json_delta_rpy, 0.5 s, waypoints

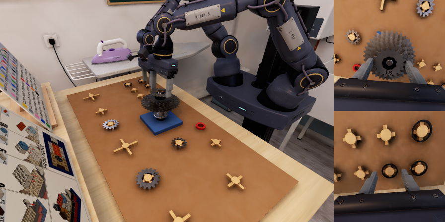R 448 -358 52, 0 -1 -100, -1 -100 1, 56. L 554 -61 159, 10 2 -100, 14 -99 -1, 75. Base. Camera 879 460 482, -46 -68 -56, -83 56 0

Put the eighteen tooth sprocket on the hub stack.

{"right": {"position": {"x": -1.0, "y": -1.3, "z": -11.5}, "rotation": {"roll": 0.2, "pitch": -0.1, "yaw": 0.0}}, "left": {"position": {"x": 1.4, "y": -1.0, "z": -4.8}, "rotation": {"roll": 0.2, "pitch": -0.1, "yaw": 0.0}, "grip": 0.60}}
